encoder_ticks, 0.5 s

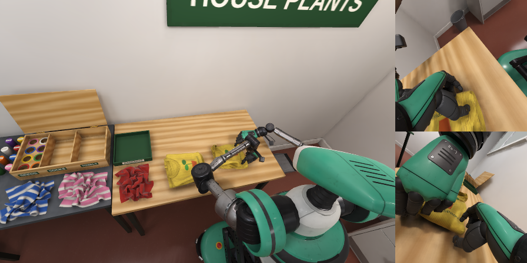R joints 58 37 -60 77 111 -56 -70, 540 -51 24, 4 34 -94, 8 93 35, 23, tips 14 20 124, 15 74 125, 7 43 74, -10 41 66, -21 39 59. L joints 67 20 -75 98 65 -80 -12, 412 -45 22, -2 33 -94, -9 94 34, 23, tips 15 -20 124, 16 -72 125, 6 -44 74, -10 -40 66, -21 -39 59. Torso joints 233. Base. Camera -34 487 971, 60 -24 -76, -26 -96 10
2713,2464,1366,2925,3316,1406,1250,23,14,20,124,15,74,125,7,43,74,-10,41,66,-21,39,59,2814,2274,1199,3160,2791,1136,1907,23,15,-20,124,16,-72,125,6,-44,74,-10,-40,66,-21,-39,59,233,0,0,2048

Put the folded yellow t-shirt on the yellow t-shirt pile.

2712,2463,1365,2927,3314,1409,1251,3,16,36,122,16,59,122,7,43,71,-10,41,63,-21,39,57,2814,2274,1194,3161,2788,1132,1910,2,16,-36,121,16,-60,123,6,-43,71,-10,-40,63,-21,-39,57,233,0,0,2048
